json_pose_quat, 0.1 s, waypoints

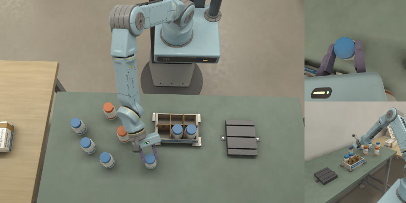R 714 -123 95, 77 29 -56, 36 -93 0, 39. Camera 941 -65 1194, -39 -3 -92, -4 100 -2
{"arm": {"position": [0.714, -0.123, 0.095], "rotation": [0.083, -0.869, -0.163, -0.459], "gripper": 0.039}}

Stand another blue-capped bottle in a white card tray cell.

{"arm": {"position": [0.714, -0.123, 0.144], "rotation": [0.088, -0.869, -0.160, -0.460], "gripper": 0.029}}
